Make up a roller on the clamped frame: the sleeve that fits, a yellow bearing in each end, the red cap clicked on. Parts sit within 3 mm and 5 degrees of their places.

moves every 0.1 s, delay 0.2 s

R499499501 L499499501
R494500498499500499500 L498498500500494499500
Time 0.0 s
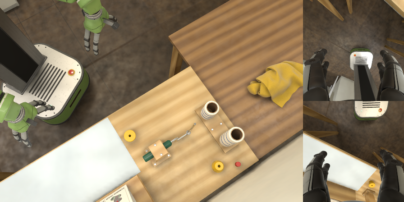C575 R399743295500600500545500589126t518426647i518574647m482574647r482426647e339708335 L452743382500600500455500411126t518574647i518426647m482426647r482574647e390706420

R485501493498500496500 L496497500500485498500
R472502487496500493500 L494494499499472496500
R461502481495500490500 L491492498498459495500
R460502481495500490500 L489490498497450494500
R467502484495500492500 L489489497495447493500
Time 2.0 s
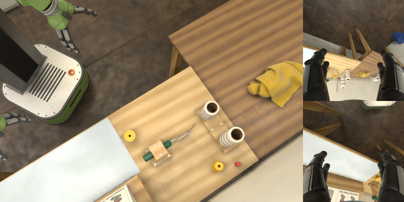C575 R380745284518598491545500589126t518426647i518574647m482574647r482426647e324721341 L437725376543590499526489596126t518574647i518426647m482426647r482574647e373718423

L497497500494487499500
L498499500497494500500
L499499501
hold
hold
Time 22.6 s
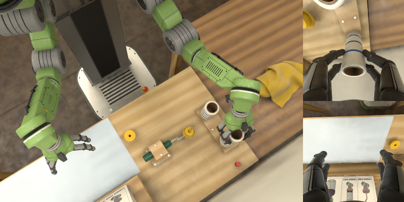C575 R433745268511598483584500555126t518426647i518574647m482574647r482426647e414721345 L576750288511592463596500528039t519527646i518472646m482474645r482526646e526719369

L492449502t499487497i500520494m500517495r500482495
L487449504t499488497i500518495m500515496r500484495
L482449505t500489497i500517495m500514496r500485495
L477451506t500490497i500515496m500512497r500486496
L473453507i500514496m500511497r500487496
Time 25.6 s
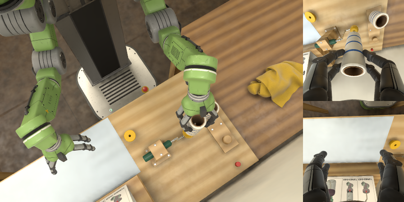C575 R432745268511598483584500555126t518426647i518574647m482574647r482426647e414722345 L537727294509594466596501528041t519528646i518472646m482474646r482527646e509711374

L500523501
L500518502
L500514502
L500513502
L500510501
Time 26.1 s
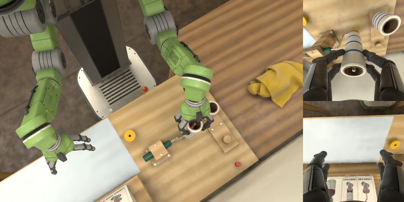C575 R432745268511598483584500555126t518426647i518574647m482574647r482426647e414722345 L537739294509594466596501528041t519528646i518472646m482474646r482527646e507719377

L500508501
L500505501
L499503501
L499501501
hold
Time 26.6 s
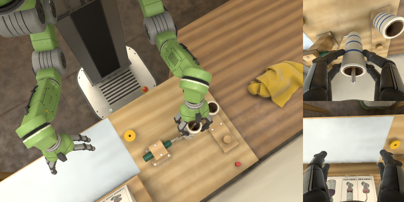C575 R432745268511598483584500555126t518426647i518574647m482574647r482426647e414722345 L537743294509594466596501528041t519528646i518472646m482474646r482527646e507722378

hold
Lt500494499i500509498m500507499r500493499
Lt501500500i500501500m500501500r500499500
Lt500501500i500499500m500499500r500501500
Lt500502500i500498500m500498500r500501500
Lt499502500i500498500m500498500r500502500
Lt500503500i500498500m500498500r500502500
Lt500508500i500491500m500490500r500510500
Lt500514500i500486500m500485500r500515500
Lt500511500i500488500
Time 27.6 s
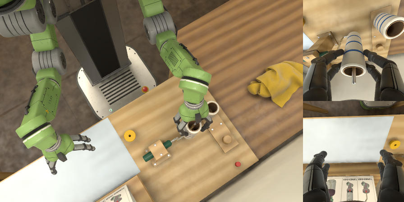C575 R432745268511598483584500555126t518426647i518574647m482574647r482426647e414722345 L537744294509594466596501528048t519532646i518468646m482470646r482530646e507722378

Lr500508500
Lm500496500
hold
L499496505
L498490511
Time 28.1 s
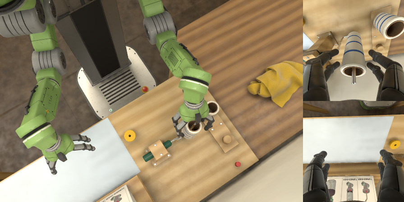C575 R432745268511598483584500555126t518426647i518574647m482574647r482426647e414722345 L537744294509594466596501528073t519544646i518456646m482456646r482544646e507722378

L494490523
L488497537
L479507541
L470514535
L461518520501500500500
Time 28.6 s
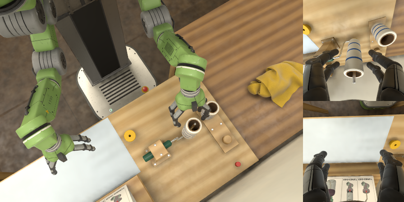C575 R432745268511598483584500555126t518426647i518574647m482574647r482426647e414722345 L532742307509593465596501528073t519544646i518456646m482455646r482544646e503724390

L453520503
L449519489502500500500
L449517480
L451515476
L452514473
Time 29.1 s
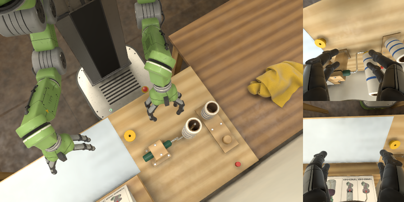C575 R432745268511598483584500555126t518426647i518574647m482574647r482426647e414722344 L509751306510594467596499528073t519544646i518456646m482455646r482544646e496729394

L453514472
L455515471
L461515474
L470515479
L481513487e494499491
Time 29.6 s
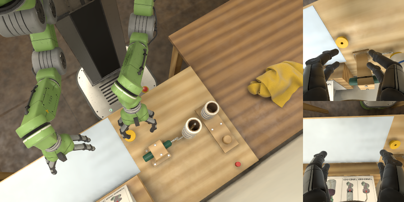C575 R432745268511598483584500555126t518426647i518574647m482574647r482426647e414722345 L486759291510594468596499528073t519544646i518456646m482455646r482544646e490731381

L491510494
L498506499
hold
hold
hold
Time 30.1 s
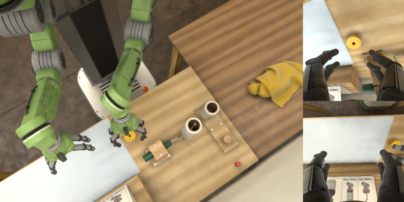C575 R432745268511598483584500555126t518426647i518574647m482574647r482426647e414722345 L480764287510594467596500528073t519544646i518456646m482455646r482544646e489731379

hold
L500507501t500495500i500505500m500506500r500495500
L500514501
L499519501t500495500i500505500r500495500
L500520501t500499500
L500517501t500494500i500508500m500508500r500492500
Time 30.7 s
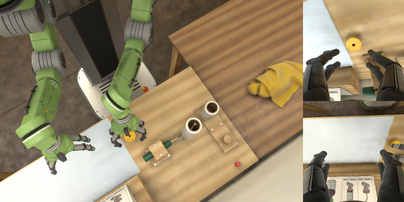C575 R432745268511598483584500555126t518426647i518574647m482574647r482426647e414721345 L480768287509594467596500528065t519540646i518459646m482460646r482541646e489732380

L500512501t500499500i500502500m500502500r500498500
L500506501t500494499i500508499m500508499r500492499
L500503502t500501500i500498500m500498500r500502500
hold
Lm500496501
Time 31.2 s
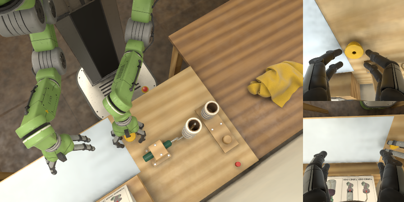C575 R432745268511598483584500555126t518426647i518574647m482574647r482426647e414721345 L480775286509594467596500528054t519535646i518466646m482466646r482534646e489734381

hold
L501500501
Lt500498500i500503500m500503500r500497500
Lt500492500i500508500m500509500r500492500
L500499501t500498500i500503500m500503500r500497500
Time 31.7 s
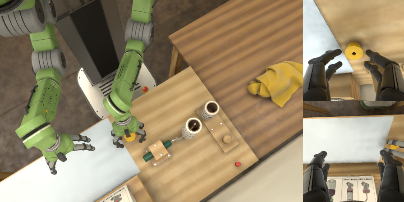C575 R432745268511598483584500555126t518426647i518574647m482574647r482426647e414721345 L480776287509594467596500528058t519537646i518463646m482463647r482537646e489734381

Lt500494500i500508499m500508499r500492499
Lt500497500i500503500m500503500r500497500
Lt500496500i500505500m500505500r500496500
Lt500499500i500501500m500502500r500499500
Lt500495499i500508498m500508498r500493499
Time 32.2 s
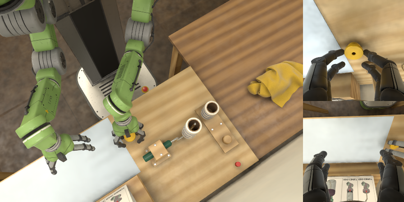C575 R432745268511598483584500555126t518426647i518574647m482574647r482426647e414721345 L480775287509594467596500528044t519530646i518470646m482472647r482529646e489734381

Lt500490498i500515497m500513497r500487497
Lt500489497i500517496m500514496r500485496
L501498501t500487497i500518496m500512497r500487497
L502491502t500486497m500508498
L504481503t500488497i500515496m500501500r500499500
L510469506t500491499i500512498m500495502r500505502
